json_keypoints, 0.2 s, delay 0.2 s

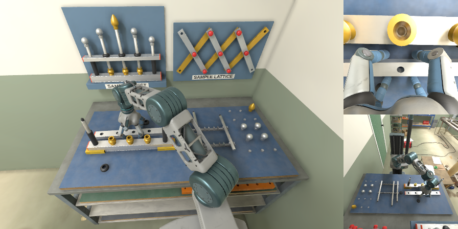R 587 330 38, 0 0 -100, 70 71 0, 80, tips 0 -50 157, 49 0 157, 0 49 157, -50 0 157. Base. Head -4 43. Camera 23 158 683, 73 -5 -68, -6 -100 0
{"arm": {"points": [587.3, 330.6, 157.9, 552.2, 294.3, 38.1, 622.2, 365.7, 37.7], "thumb": [0.0, -49.7, 157.4], "index": [49.4, 0.0, 157.3], "middle": [0.0, 49.3, 157.3], "ring": [-49.7, 0.0, 157.3]}, "base": [0.0, 0.0, 0.000], "head": [-0.064, 0.749]}

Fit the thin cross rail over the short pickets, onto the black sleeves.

{"arm": {"points": [587.0, 330.8, 158.3, 556.7, 299.5, 38.4, 617.2, 361.2, 38.1], "thumb": [0.0, -41.4, 157.5], "index": [41.6, 0.0, 157.4], "middle": [0.0, 41.5, 157.3], "ring": [-41.9, 0.0, 157.4]}}
